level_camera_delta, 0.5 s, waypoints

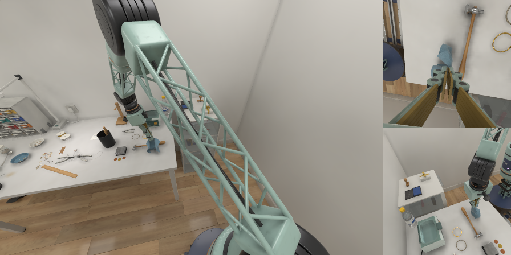R -302 683 645, 22 98 -3, -18 7 98, 2. Camera 829, 0 67 74, 100 0 0

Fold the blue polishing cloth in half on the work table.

R495543557478503512498
